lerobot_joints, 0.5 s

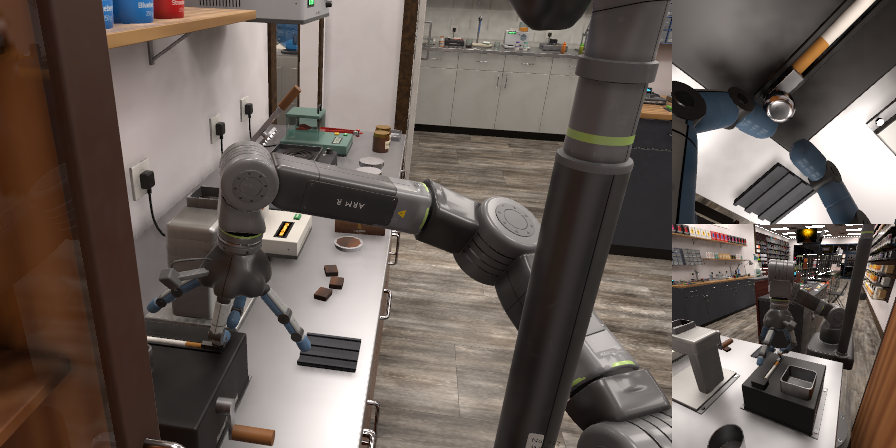R joints -27 64 101 80 111 -96 -68, 158 539 118, 0 16 -99, 100 1 0, 18, tips 0 -17 132, 114 0 129, 0 17 133, -114 0 129. Camera -464 297 596, 90 13 -41, 16 -99 4
{"j1.pos": -27.1, "j2.pos": 64.4, "j3.pos": 101.1, "j4.pos": 79.9, "j5.pos": 110.8, "j6.pos": -96.0, "j7.pos": -68.4, "grip.pos": 12, "thumb_x.pos": 0.0, "thumb_y.pos": -16.6, "thumb_z.pos": 132.4, "index_x.pos": 114.3, "index_y.pos": 0.0, "index_z.pos": 129.1, "middle_x.pos": -0.2, "middle_y.pos": 17.1, "middle_z.pos": 133.1, "ring_x.pos": -114.1, "ring_y.pos": 0.0, "ring_z.pos": 129.2}

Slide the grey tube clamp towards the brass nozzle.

{"j1.pos": -24.7, "j2.pos": 60.7, "j3.pos": 105.0, "j4.pos": 79.4, "j5.pos": 114.2, "j6.pos": -99.8, "j7.pos": -68.2, "grip.pos": 40, "thumb_x.pos": 0.0, "thumb_y.pos": -40.5, "thumb_z.pos": 138.8, "index_x.pos": 114.0, "index_y.pos": 0.0, "index_z.pos": 129.3, "middle_x.pos": -0.2, "middle_y.pos": 39.1, "middle_z.pos": 141.3, "ring_x.pos": -114.2, "ring_y.pos": 0.0, "ring_z.pos": 129.1}
